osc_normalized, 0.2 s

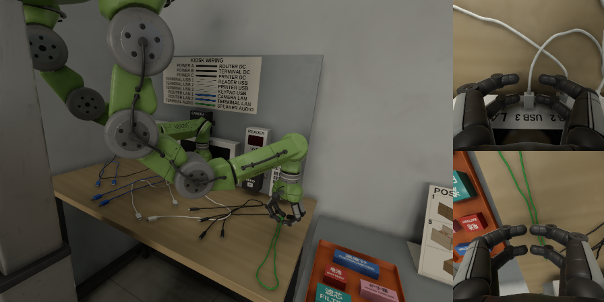R 415 -453 922, 5 0 -100, 17 99 1, 3, tips 19 -9 131, 18 10 130, -18 9 131, -18 -9 130. L 606 3 896, 7 0 -100, 0 100 0, 27, tips 19 22 131, 18 -22 130, -18 -21 131, -18 19 130. Base. Camera -247 -581 1336, 85 46 -28, 49 -87 6

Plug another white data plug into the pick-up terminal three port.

[0.001, -0.003, 0.000, 0.000, 0.000, 0.000, 0.96, 0.000, 0.000, 0.000, 0.000, 0.000, 0.000, 0.000, 0.000, 0.000, 0.000, 0.000, 0.000, -0.012, 0.002, 0.038, 0.000, 0.000, 0.000, 0.61, 0.000, -0.009, -0.001, 0.000, 0.007, 0.000, 0.000, 0.013, -0.001, 0.000, 0.000, 0.000, 0.000, 0.000, 0.000]
